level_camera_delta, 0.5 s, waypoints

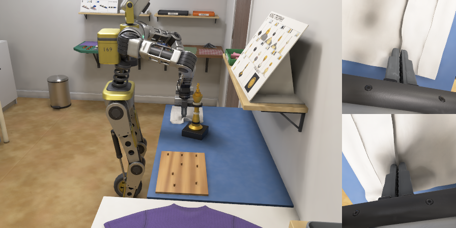R 92 737 1626, 0 100 0, 100 0 -3, 2. L 100 734 1779, -1 91 -41, -100 0 3, 2. Base. Camera 751, 1 41 91, 100 -2 0

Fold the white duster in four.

R494456504500500501501 L493456505500500500501 B500500500
